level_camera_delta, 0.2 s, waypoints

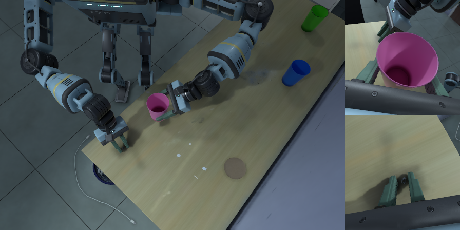R -159 890 241, 32 85 -42, -81 1 -59, 22. L -26 786 362, -82 53 -22, -26 -1 97, 72. Camera 1656, 4 92 39, 100 -4 0

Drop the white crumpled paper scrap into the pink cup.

R499499500500500500494 L500501499500499500499
